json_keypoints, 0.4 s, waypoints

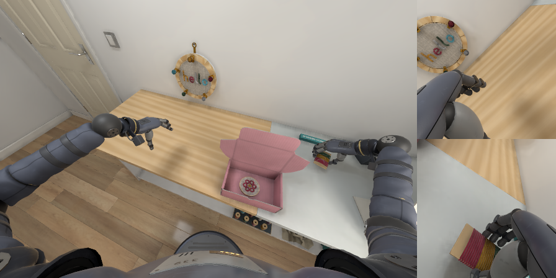R 488 -553 56, 7 -5 -100, 65 76 0, 51, tips 15 13 124, 21 79 125, 4 80 126, -13 80 122, -28 76 109. L 527 209 167, 14 -10 -99, -81 57 -17, 96, tips 15 12 123, 21 -106 124, 4 -107 125, -13 -107 121, -28 -104 102. Base. Head 0 50. Camera 129 0 632, 64 0 -77, 0 -100 0
{"right": {"points": [479.7, -546.7, 175.9, 465.0, -580.2, 56.2, 511.1, -525.8, 56.5], "thumb": [15.0, 13.4, 124.3], "index": [20.9, 79.4, 125.3], "middle": [3.8, 79.9, 125.6], "ring": [-12.7, 79.9, 122.0], "little": [-27.5, 76.0, 109.2]}, "left": {"points": [510.4, 221.1, 284.8, 480.1, 241.7, 156.6, 573.7, 176.0, 176.5], "thumb": [15.4, 12.1, 122.7], "index": [20.9, -105.7, 124.2], "middle": [3.8, -106.8, 125.2], "ring": [-12.6, -107.2, 121.3], "little": [-28.1, -104.2, 102.3]}, "base": [0.0, 0.0, 0.000], "head": [0.001, 0.873]}

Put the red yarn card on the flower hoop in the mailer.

{"right": {"points": [344.1, -463.4, 213.1, 332.1, -484.2, 92.2, 378.3, -452.1, 95.2], "thumb": [14.7, 28.3, 122.3], "index": [20.9, 70.7, 124.5], "middle": [3.8, 75.7, 125.1], "ring": [-12.5, 77.7, 121.8], "little": [-27.4, 75.8, 109.2]}, "left": {"points": [508.6, 221.4, 285.6, 478.5, 242.0, 157.4, 572.0, 176.4, 177.3], "thumb": [15.4, 12.8, 122.9], "index": [20.8, -105.7, 124.4], "middle": [3.7, -107.4, 125.4], "ring": [-12.5, -106.9, 121.1], "little": [-28.2, -104.3, 102.5]}, "base": [0.3, 0.0, 0.000], "head": [0.003, 0.872]}
